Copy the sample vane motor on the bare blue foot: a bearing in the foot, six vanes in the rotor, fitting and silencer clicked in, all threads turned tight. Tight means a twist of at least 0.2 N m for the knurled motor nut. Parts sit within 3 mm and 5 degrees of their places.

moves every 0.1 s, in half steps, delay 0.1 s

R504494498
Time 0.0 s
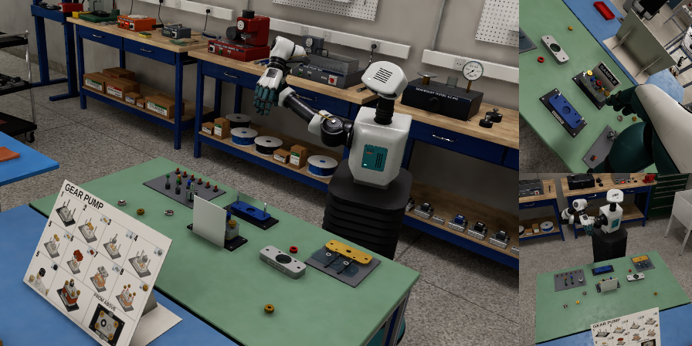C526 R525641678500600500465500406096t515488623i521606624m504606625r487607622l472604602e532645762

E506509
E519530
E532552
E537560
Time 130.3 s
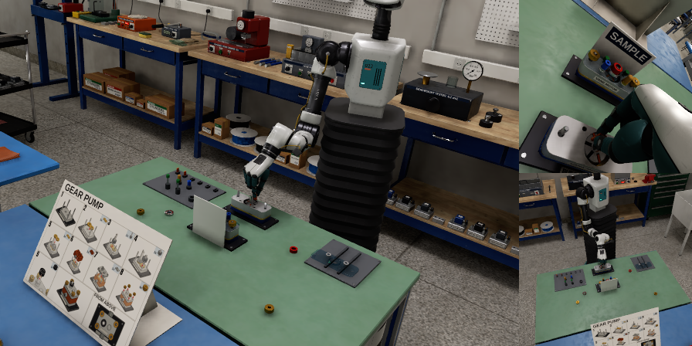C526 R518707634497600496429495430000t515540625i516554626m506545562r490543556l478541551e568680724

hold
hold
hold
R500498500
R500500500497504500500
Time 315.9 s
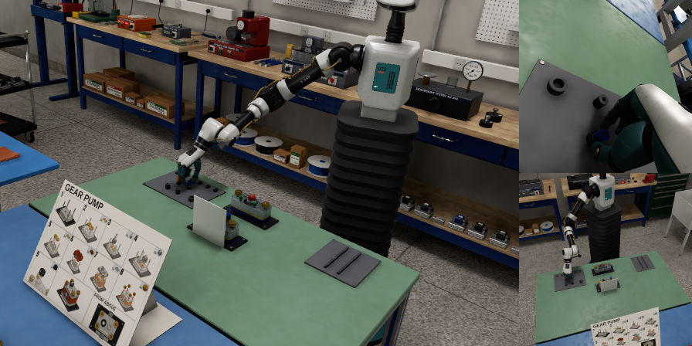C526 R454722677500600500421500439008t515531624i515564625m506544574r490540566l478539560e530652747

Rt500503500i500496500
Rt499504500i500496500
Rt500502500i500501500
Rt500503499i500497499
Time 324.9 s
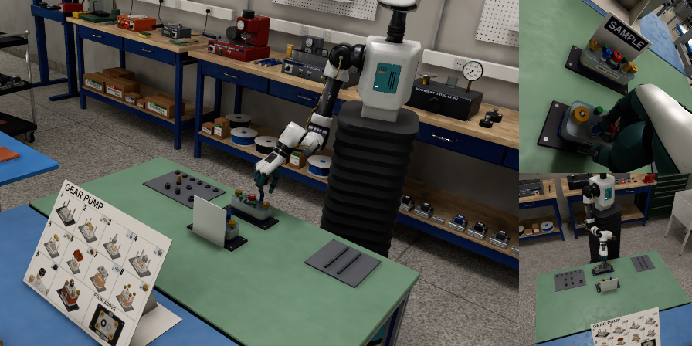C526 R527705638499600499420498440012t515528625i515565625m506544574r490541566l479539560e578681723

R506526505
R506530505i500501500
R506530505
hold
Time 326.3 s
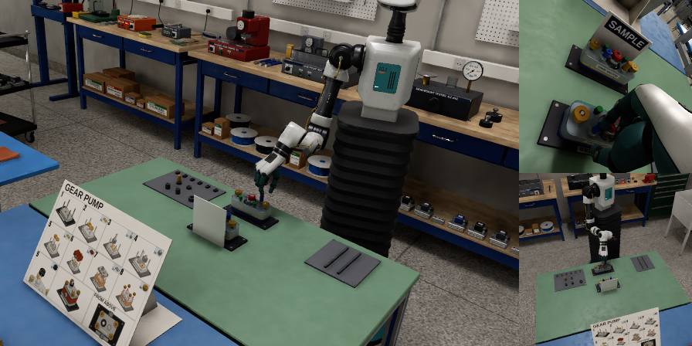C526 R527705638499600499420499440012t515528625i515566626m506544574r490541566l479539560e577681723

R482498486i500500499
R490506490
R498514497i500499499
R503522500
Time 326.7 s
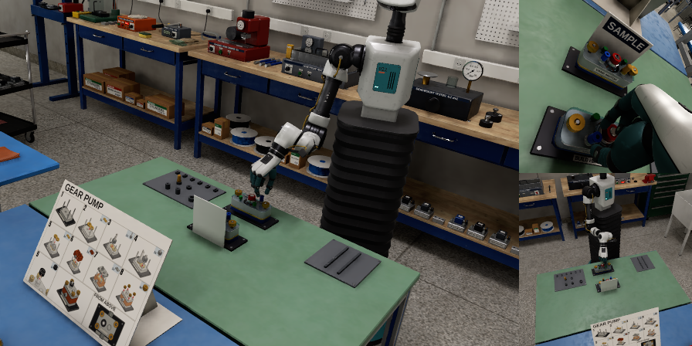C526 R524705635500600500420500439012t515528625i515566626m506544575r490541566l479539560e574679720

R503520500
R503512500
hold
hold
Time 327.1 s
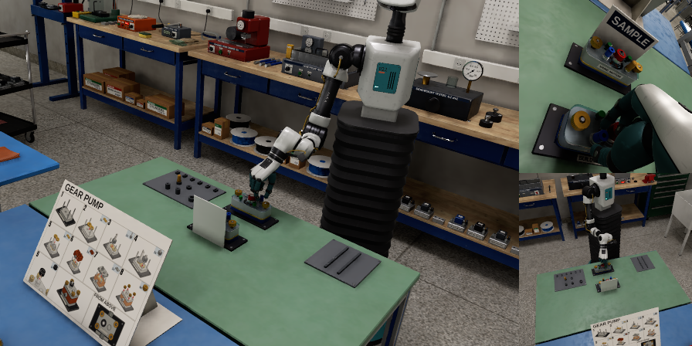C526 R523709635500600500420500439012t515528625i516565625m506544575r490541566l479539560e575680721

hold
Rt500505500i500496500
hold
Rt500505500i500495500
Rt500505500i500495500
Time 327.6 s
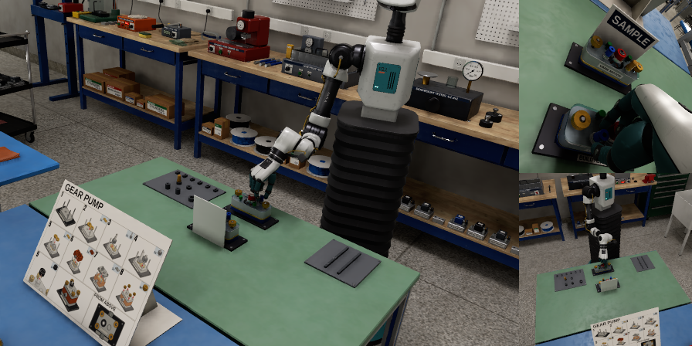C526 R523709635500600500420500439009t515530625i516564625m506544575r490541566l479539560e575680721

Rt500505500i500495500
Rt500501500i500499500
Rt500505498i501495498m500500499l500500499
Rt501510496i502490496m500500497r500500497l501500497
Rt501513495i502487495
Rm500500497l501501497
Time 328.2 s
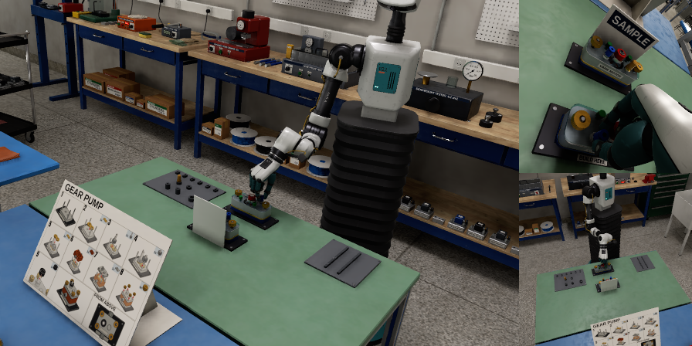C526 R523709635500600500420500439002t515534624i516559625m506544574r490541565l479539559e575680721

Rm500500497r500500497l501501497
Rm500500497
Rm500500497r500500497l500500498
R503494500m500500497r500500497l500500498
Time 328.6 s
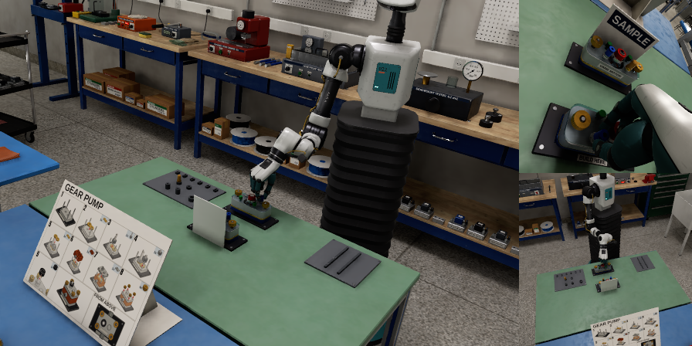C526 R523709635500600500420500439002t515535624i516559625m506544570r490541561l480540555e575680721

R502490499
Rm500500497r500501497l500501498
hold
Rm500500497l500501498
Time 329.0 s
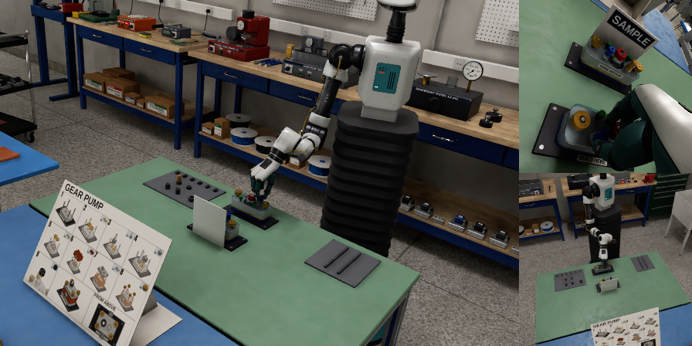C526 R523709635500600500420500439002t515534624i516559625m506545566r491541558l479540553e575680721

Rm500500497r499501499l500501499
hold
R503496500
hold
Rr500501499
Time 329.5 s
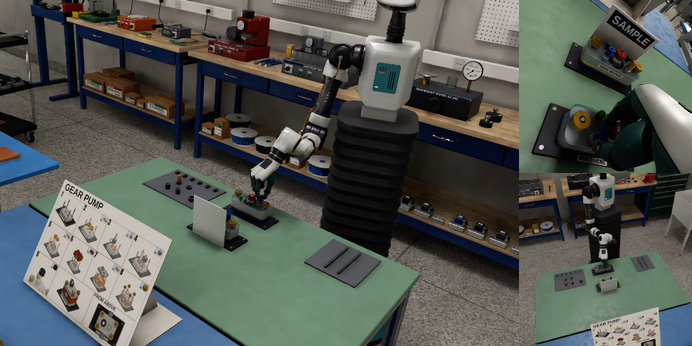C526 R523709635500600500420500439002t515534624i516558625m506545563r490542557l478541551e575680721

hold
Rt501508498i501493498
Rt500501500i500499500r500499500
Rt500498500i500502500
Rt500496500i500504500
Rt500496500i499504500
Ri499503500
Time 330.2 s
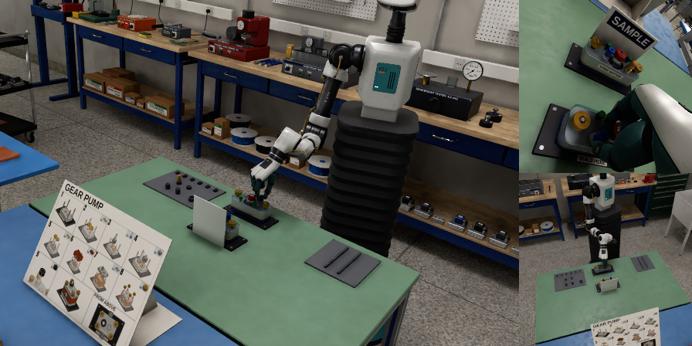C526 R523709635499600500420500439006t515532624i516561625m506545563r490542556l478541551e575680721

Rt500498500i499502500m500501503r500499502l500499501
Ri500502500m500499505r500499506l500498505
Rt500499500m500497506l500499504
Rm500499507l500499503
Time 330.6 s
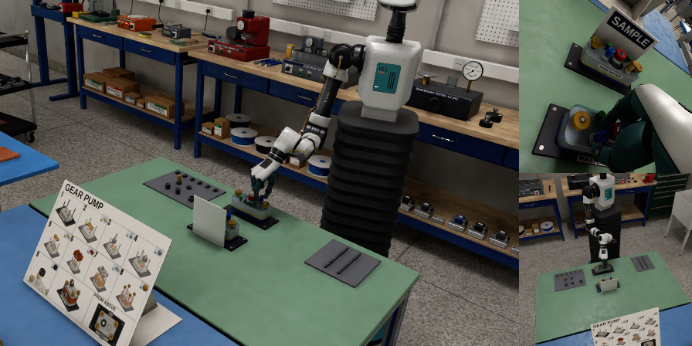C526 R523709635500600500420500439011t515529624i515565625m506545565r490541559l478540553e575680721

Rm500501504r500500502l500500502
Rm500501504r500500502
Rr500500502l501500502
Rm500500502r500500502
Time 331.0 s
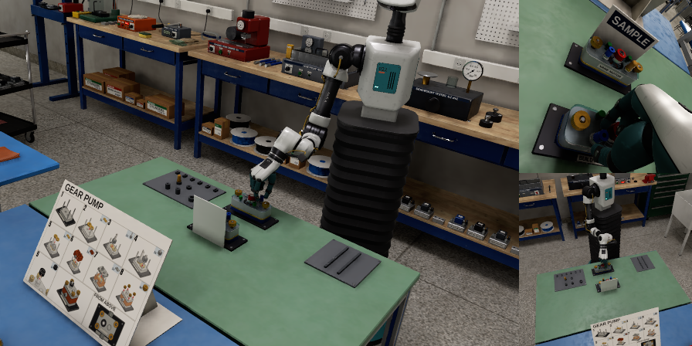C526 R523709635500600500420500439011t515529624i515566625m506543572r490541563l478540557e575680721

Rm500500502r500500502l501500502
R503496500t501498500i500502500
R501474502
R497448502i500501500
R472432516t500499500
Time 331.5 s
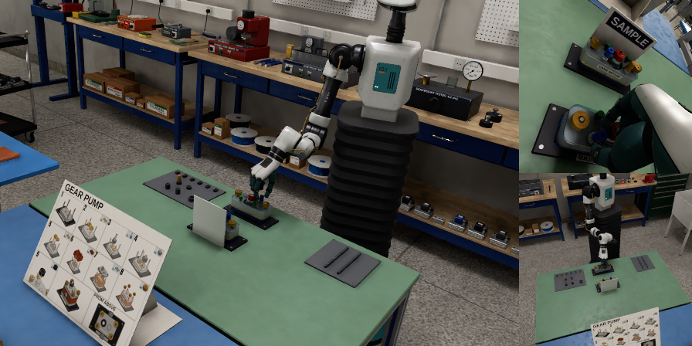C526 R523708635500600500420500440013t515527624i515567625m506543574r490541566l479539559e575680721

R444436535
R411452555
R393466567
R385478573
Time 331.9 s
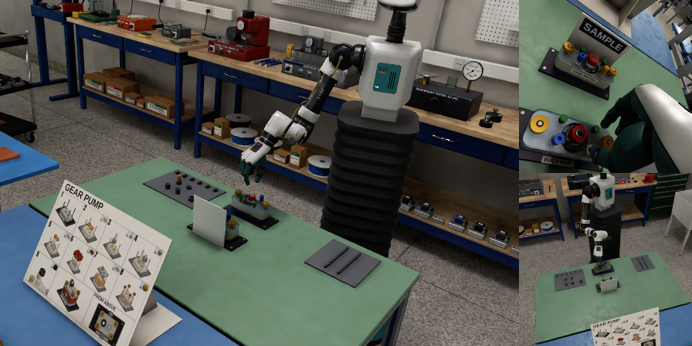C526 R511696642499600500420500439014t515526624i515567625m506543574r490541566l479539559e561676727

R384484576
R386492575
R385498573
R383504575
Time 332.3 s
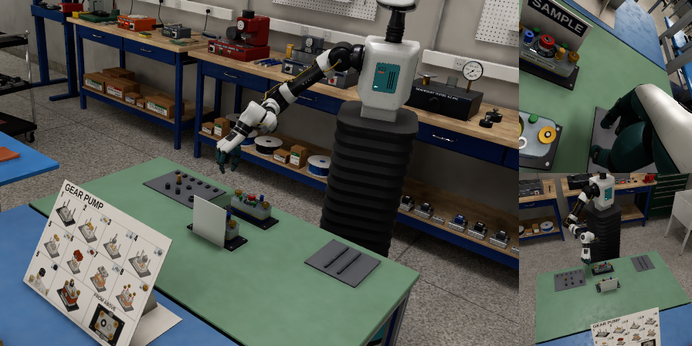C526 R488695657500600500420500439014t515526624i515567625m506543574r490541566l479539559e534656748

R383510575
R386518572
R385524571
R390532570
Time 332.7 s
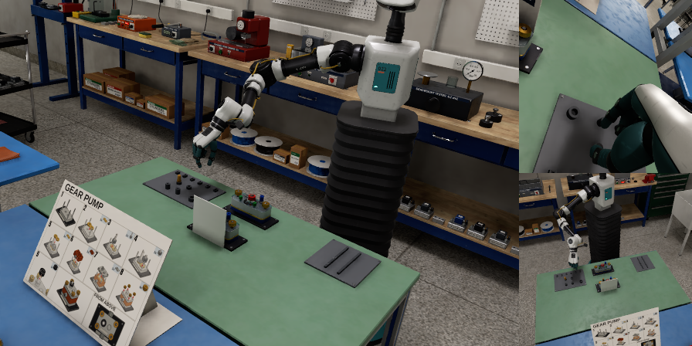C526 R466698671500600500420500439014t515526624i515567625m506543574r490541566l479539559e520629757

R400540564498502501500
R423548554
R443552541500500500500
R465550527
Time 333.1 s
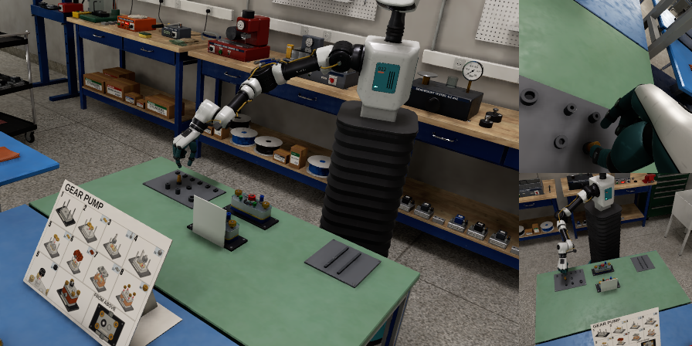C526 R447706683500600499420500440014t515526624i515567625m506543574r490541566l479539559e521634755

R483546513
R496530505
hold
hold
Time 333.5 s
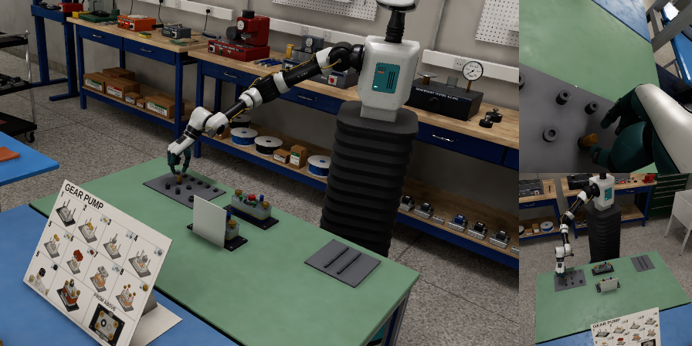C526 R443715686501600500420500440014t515526624i515567625m506543574r490541566l479539559e524643749

R503496500
hold
hold
R504500499
R506506498
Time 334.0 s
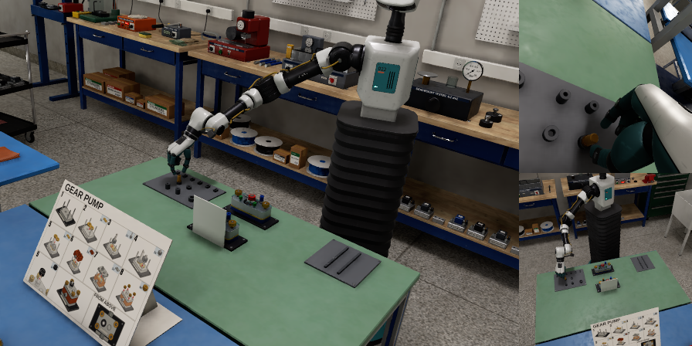C526 R443715686500600500420500440014t515526624i515567625m506543574r490541566l479539559e524643748

R504520499
R504528499
R504524499
R504512499
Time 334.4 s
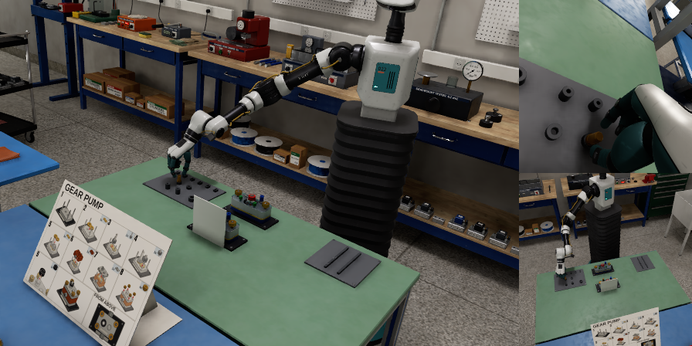C526 R443719686501600500420500440014t515526624i515567625m506543574r490541566l479539559e526646746

hold
hold
hold
hold
hold
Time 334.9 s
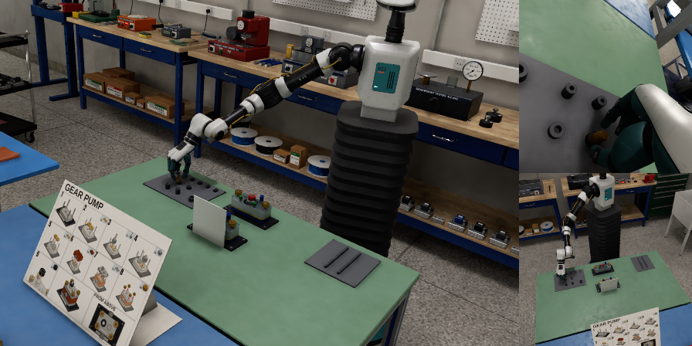C526 R443721686500600500420500440014t515526624i515567625m506543574r490541566l479539559e527648744

Rt500505500i500495500
hold
Ri500495500
Rt499504500i500495500
Rt499504500i500495500
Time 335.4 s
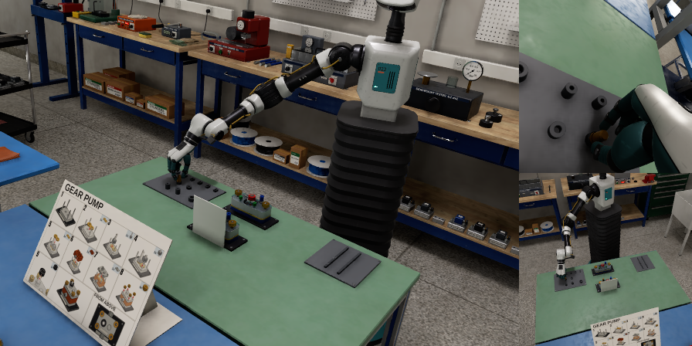C526 R443721686500600500420500440006t515531624i516562626m506543574r490541566l479539559e527648744

Rt500504500i501494500
Rt501500500i500498500
Rt501504499i501495498m500500499
Rt501509497i501491496m500500497r500500497l500500498
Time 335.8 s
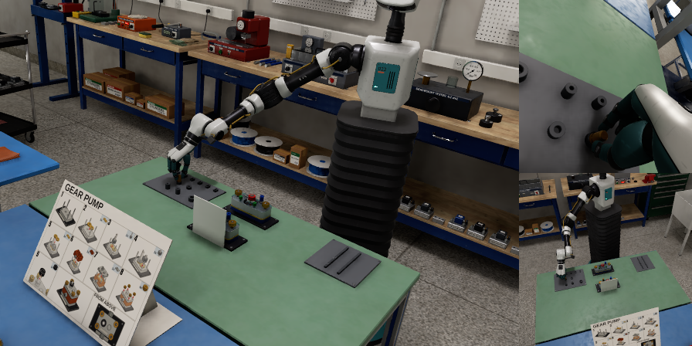C526 R443721685500600500420500440004t515532625i516559626m506543574r490541566l479539559e527648744

Rt501512496i502489496
R503490500m500500497r500500497l501500497
R503482500m500500497r500500497
R503474500i502489496m500500497l501501498
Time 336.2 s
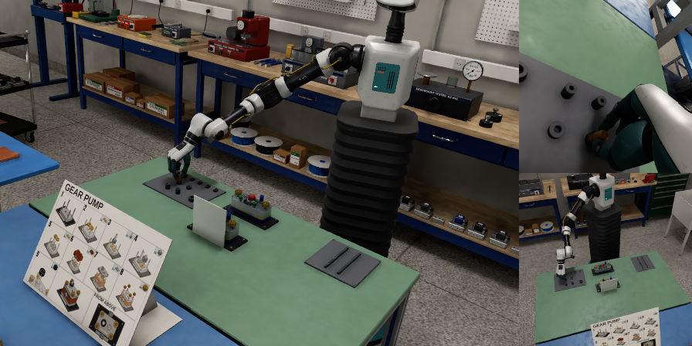C526 R443721686500600500420500440002t515534624i516558625m506543572r490541563l479540557e527648744

R504472499m500500497r500500497l500500498
R506476501
Rm500500497r500501497l500500498
R503492500
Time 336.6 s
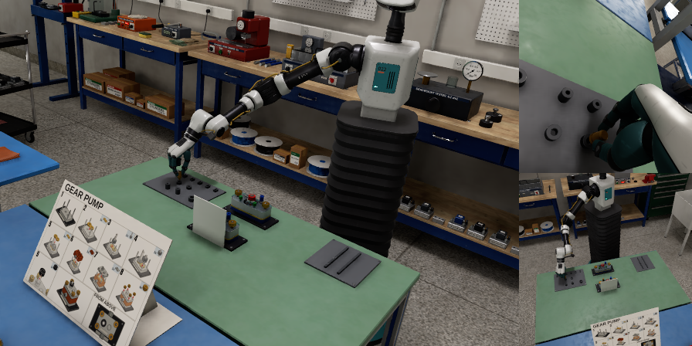C526 R443716686500600500420500440002t515534624i516558625m506544568r490540560l479540554e525645747

hold
Rm500500497r500501498l500501498
R504492499
R512468496
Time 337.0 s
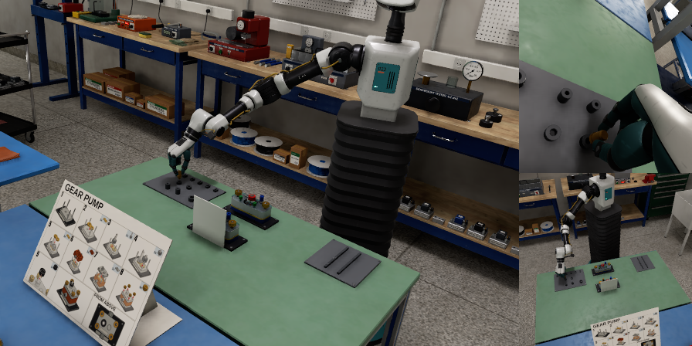C526 R443716686500600500420500440002t515534624i516558625m507544565r490542557l479541552e525644747

R524442489m500501498r499501499l500501499
R549422472
R579422455
R607432436
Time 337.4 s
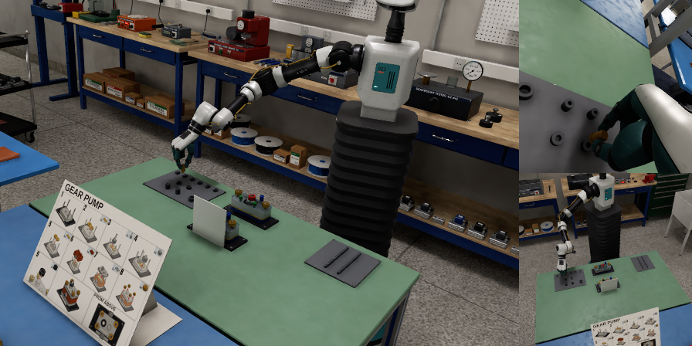C526 R449706682500600500420500440002t515534624i516558625m507545563r490543556l478542551e522637754

R625448427
R634462422
R634472422
R632482422
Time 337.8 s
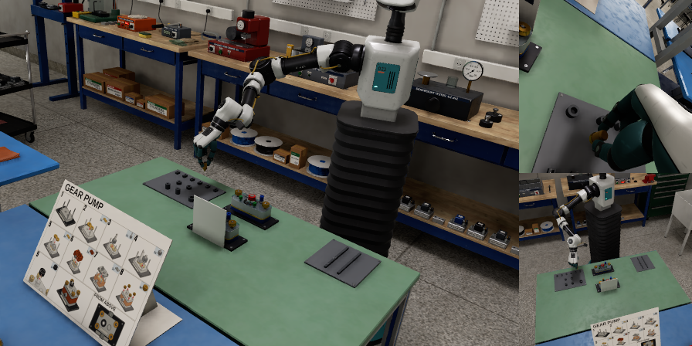C526 R472697669500600500420499440002t515534624i516558625m507545562r490543556l478542551e519627758

R632490419
R630498420
R624506422
R608518434
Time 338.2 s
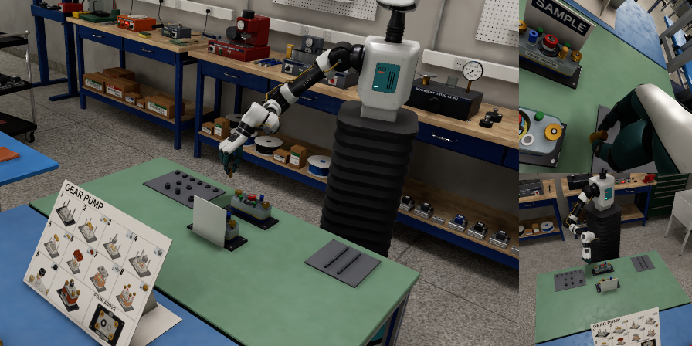C526 R496696654500600499420500440002t515534624i516558625m507545562r490543556l478542551e535657748

R585528447
R549540472
R521546489
R506534501
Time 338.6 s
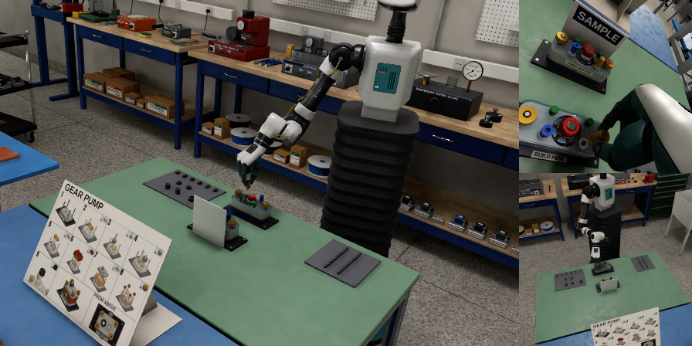C526 R510700645500600500420500440002t515534624i516558625m507545562r490543556l478542551e556674733

R501514502
R503498500498500501500
hold
hold
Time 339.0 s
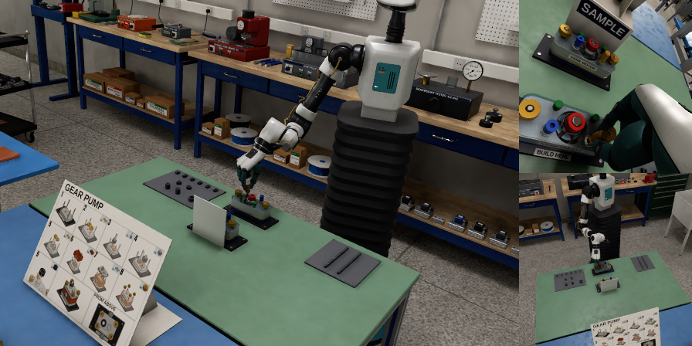C526 R511705645500600499420500440002t515534624i516558625m507545562r490543556l478542551e559675733

R502498499
R500500500
R500504500
R500506500
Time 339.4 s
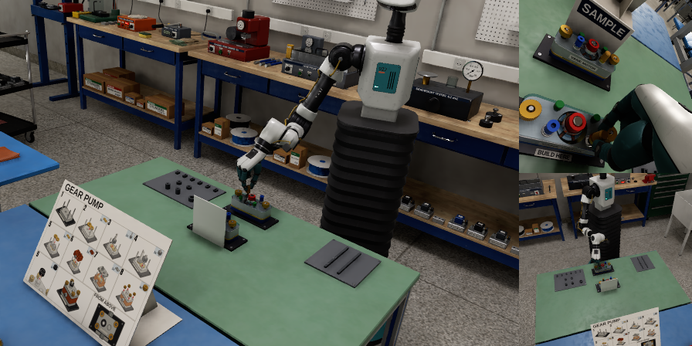C526 R511705645500600499420499440002t515534624i516558625m507545562r490543556l478542551e559675733

R502508499501500502500
R502506499t502511497
R502506499
R503508500
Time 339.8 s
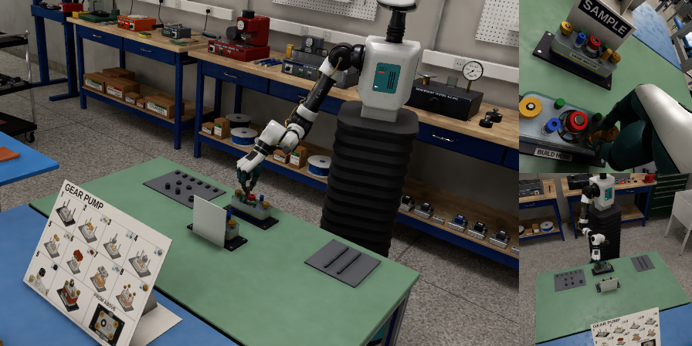C526 R510707645499600500420499440000t515535624i517556625m507545562r490543556l478542551e560676733

R503506500
R503502500i501493498
hold
hold
